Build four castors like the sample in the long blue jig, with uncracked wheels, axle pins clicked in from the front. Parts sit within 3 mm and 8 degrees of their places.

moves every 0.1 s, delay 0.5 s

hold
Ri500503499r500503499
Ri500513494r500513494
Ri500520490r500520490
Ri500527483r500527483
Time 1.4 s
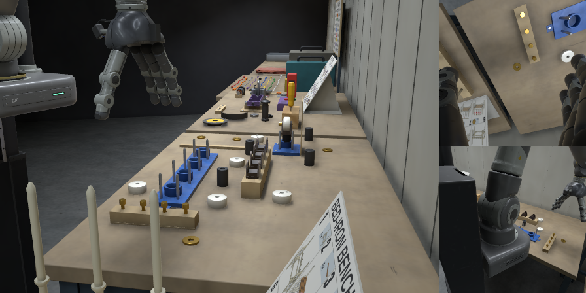C515 R456537478500600500555500584152t500408676i530590678m500590678r470590678e390416531

Ri500521485r500521485
Ri500514489r500514489
Ri500507494r500507494
hold
Rt500501500m500499500
R500497500t500509500m500491500
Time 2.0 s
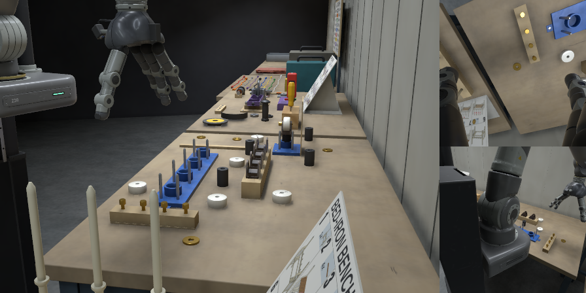C515 R456537478500600500555500584152t500407676i530618663m500590678r470618663e390416531

R500492500t500512500m500488500
R500492500t500511499m500489499
Rt500509499m500490499
Rt500507500m500489500
R500500500t500507500m500488500
Rt500507500m500488500
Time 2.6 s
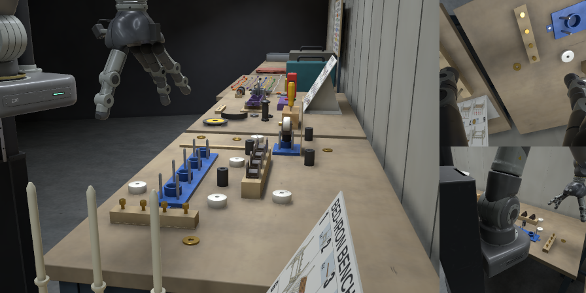C515 R457536478500600500555500584148t500413677i530624657m500584679r470624657e390416531

Rt500507500m500488500
Rt500508500m500488500 B499500501
Rt500508499m500488500 B495500507
Rt500509500m500488500 B488500516
Rt500509500m500488500 B481500526
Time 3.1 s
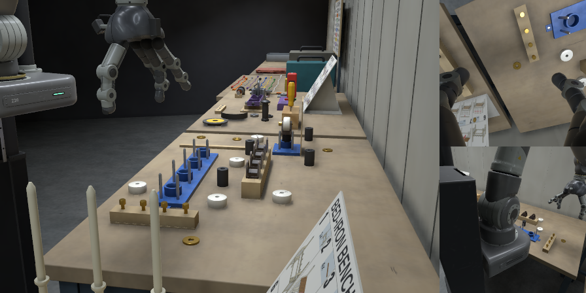C515 R456535478500600500555500584116t500426676i530625657m500566678r470625657e389416531

R499499502t500510500m500488500 B475499535
Rt500510500m500488500 B469499543
Rt500510500m500495500 B463498550
R499499501t500510500m500495500 B457498558
Rt500511500m500496500 B453497563
